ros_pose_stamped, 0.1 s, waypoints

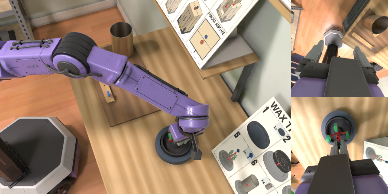R 361 -723 99, 6 13 -99, 92 -40 0, 9. L 461 -52 309, 0 0 -100, 0 -100 0, 94. Base. Camera -30 -946 1010, 39 39 -84, 71 -71 0
right_pose: {position: {x: 0.3611, y: -0.7229, z: 0.0992}, orientation: {x: -0.833, y: -0.548, z: -0.059, w: 0.039}}
right_gripper: {position: 0.0091}
left_pose: {position: {x: 0.4615, y: -0.0515, z: 0.3093}, orientation: {x: 1.000, y: 0.001, z: 0.000, w: 0.000}}
left_gripper: {position: 0.0940}
base: {forward: 0.0000, left: 0.0000, turn_left: 0.000}

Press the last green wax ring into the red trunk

right_pose: {position: {x: 0.3612, y: -0.7231, z: 0.0989}, orientation: {x: -0.833, y: -0.548, z: -0.060, w: 0.040}}
right_gripper: {position: 0.0125}
left_pose: {position: {x: 0.4609, y: -0.0517, z: 0.3096}, orientation: {x: 1.000, y: 0.001, z: 0.000, w: 0.000}}
base: {forward: -0.0005, left: 0.0000, turn_left: 0.000}
